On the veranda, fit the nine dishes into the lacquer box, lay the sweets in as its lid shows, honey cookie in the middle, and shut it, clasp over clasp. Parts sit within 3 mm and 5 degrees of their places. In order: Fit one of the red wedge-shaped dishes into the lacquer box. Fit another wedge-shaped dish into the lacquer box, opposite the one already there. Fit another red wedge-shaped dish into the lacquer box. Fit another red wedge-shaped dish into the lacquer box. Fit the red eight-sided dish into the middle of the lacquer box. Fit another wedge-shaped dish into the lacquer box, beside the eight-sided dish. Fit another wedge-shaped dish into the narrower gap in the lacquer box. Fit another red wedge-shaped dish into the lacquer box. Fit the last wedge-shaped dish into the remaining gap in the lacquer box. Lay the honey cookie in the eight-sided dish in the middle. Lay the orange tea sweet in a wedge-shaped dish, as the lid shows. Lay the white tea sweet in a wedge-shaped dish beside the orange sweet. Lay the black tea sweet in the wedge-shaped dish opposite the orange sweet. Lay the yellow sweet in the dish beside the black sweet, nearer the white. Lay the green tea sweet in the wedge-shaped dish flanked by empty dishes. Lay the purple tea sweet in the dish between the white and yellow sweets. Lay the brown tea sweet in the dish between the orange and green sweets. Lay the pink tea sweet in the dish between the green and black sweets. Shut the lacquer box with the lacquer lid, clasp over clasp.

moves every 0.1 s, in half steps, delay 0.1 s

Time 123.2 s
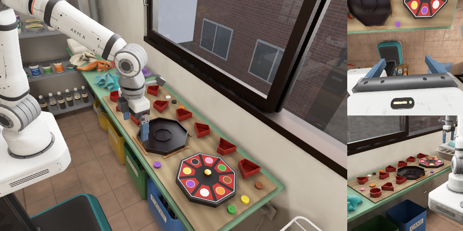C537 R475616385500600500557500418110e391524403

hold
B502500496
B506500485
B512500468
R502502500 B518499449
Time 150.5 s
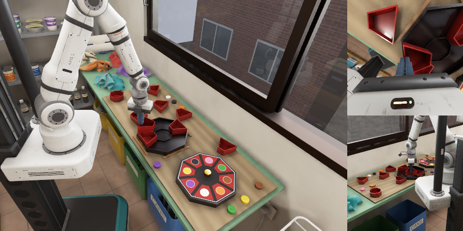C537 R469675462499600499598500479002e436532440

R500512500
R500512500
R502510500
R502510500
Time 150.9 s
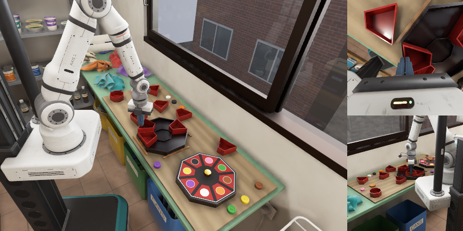C537 R469677462499600499598500479002e438534442

R500512500
R498512500
R498512500
R500510500
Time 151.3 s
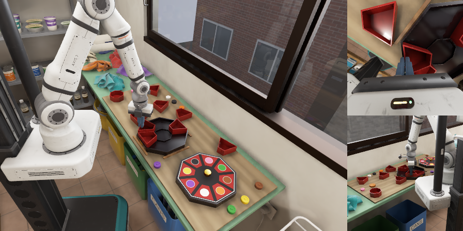C537 R469680462499600499598500479002e440535443

R500510500
R500510500
R500510500
hold
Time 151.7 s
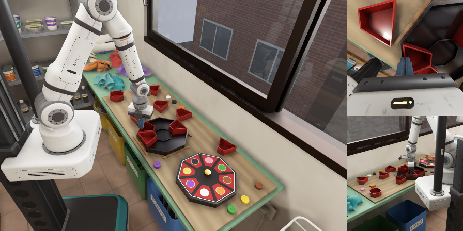C537 R469682462499600499598500479002e442536444

hold
R500500500500500500511
hold
hold
hold
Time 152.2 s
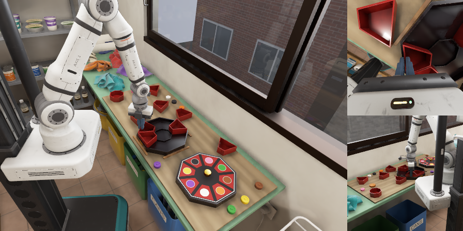C537 R470682462499600499598500479009e443537445

hold
hold
R500486500
R500470500
R498456502500502500500
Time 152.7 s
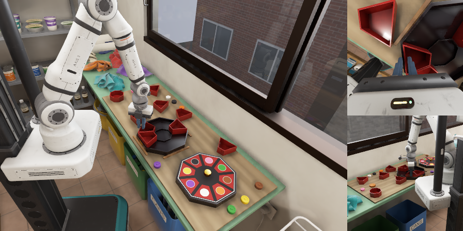C537 R470681462499600499598500479013e442536444

R499452510500504500507
R499464534500512500500
R498482559500522500500
R496504579500530502500
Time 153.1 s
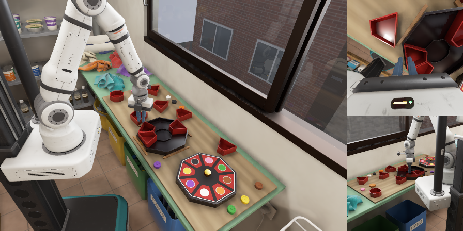C537 R469673467500600499596500473018e435532441

R497516585500532500500
R495522569502526500500
R497520549502518500500
R498512524502510500500
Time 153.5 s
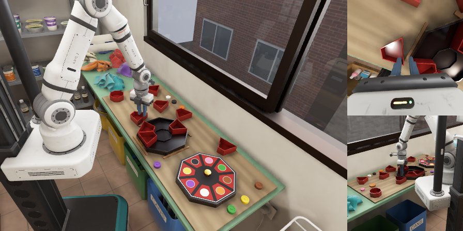C537 R469676482500600499589500455020e436536450

R501506508
R500502502
hold
hold
hold
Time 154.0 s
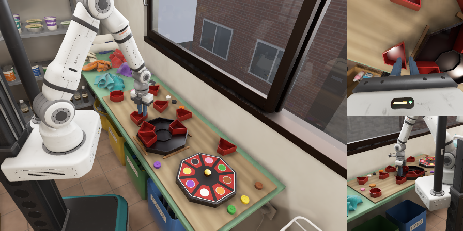C537 R469677484500600500588500452020e437537453

R500500498
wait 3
R500510500
R500520500
R500530500
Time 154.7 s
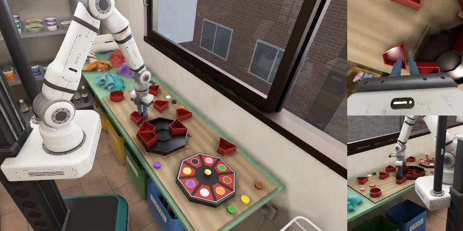C537 R469678484500600500588500452020e437538453

R500530500500500500480
R498526498
R500516500
hold
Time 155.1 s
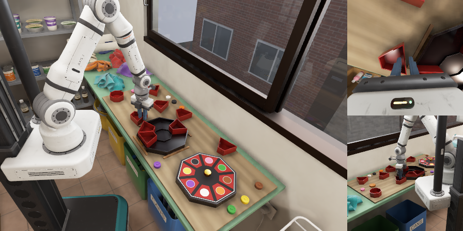C537 R469684484500600500588500452020e441541456

hold
hold
R500500500
hold
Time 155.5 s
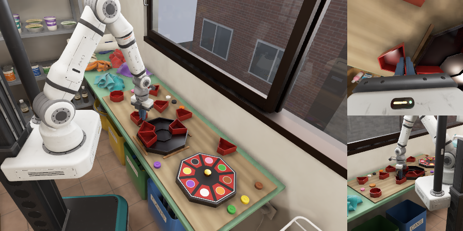C537 R469684484500600500588500452003e441542457

hold
hold
R500486500
R500468498500502500500
R505446487500508500500
